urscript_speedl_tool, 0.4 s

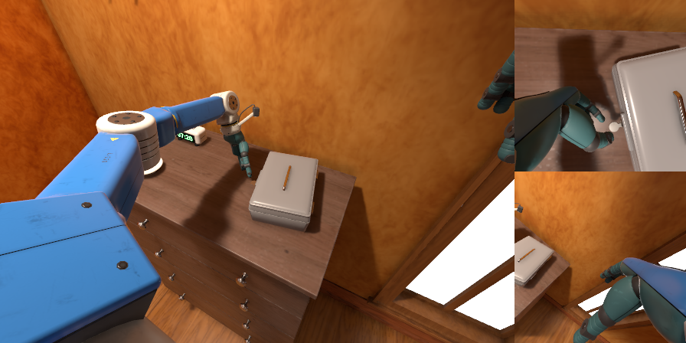R 264 129 226, 0 100 0, 50 0 87, 96, tips 15 -12 123, 21 106 124, 4 106 125. L -27 503 562, 30 54 -79, 1 -83 -56, 12, tips 15 -28 124, 16 -65 125, 6 -44 74. Camera 561, 0 66 75, 100 0 0

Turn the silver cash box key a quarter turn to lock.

speedl(in_tool([0.000, 0.000, 0.000, 0.00, 0.00, 0.00]), a=5) # right
rq_move(0) # right
set_thumb([0.000, 0.000, 0.000]) # right
set_index([0.000, 0.000, 0.000]) # right
set_middle([0.000, 0.000, 0.000]) # right
speedl(in_tool([0.007, -0.018, 0.016, 0.03, -0.08, 0.22]), a=5) # left
rq_move(254) # left
set_thumb([0.001, -0.022, -0.005]) # left
set_index([0.002, 0.019, -0.005]) # left
set_middle([0.000, 0.001, -0.006]) # left
